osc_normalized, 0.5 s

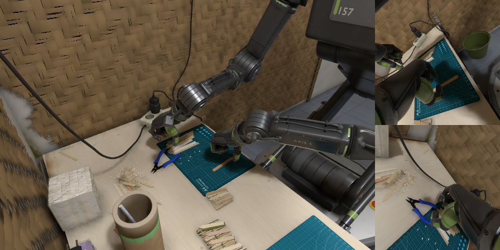R 484 -314 68, 0 0 -100, 43 -90 0, 15, tips 17 26 107, 17 68 109, 6 43 75, -10 40 66, -21 39 59. L 336 -170 38, -1 -4 -100, -8 100 -3, 10, tips 17 -29 107, 18 -64 108, 6 -43 75, -10 -40 67, -21 -39 60. Camera 767 264 600, -44 -68 -58, -82 57 -3

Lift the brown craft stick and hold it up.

[0.000, 0.000, 0.000, 0.000, 0.000, 0.000, -0.99, -0.009, -0.208, 0.073, 0.036, 0.201, 0.062, 0.004, 0.377, 0.277, 0.000, 0.000, 0.000, 0.000, 0.000, 0.000, 0.000, 0.000, 0.000, 0.000, 0.000, 0.000, 0.79, 0.000, 0.000, 0.000, 0.000, 0.000, 0.000, 0.000, 0.000, 0.000, 0.000, 0.000, 0.000, 0.000, 0.000, 0.000]
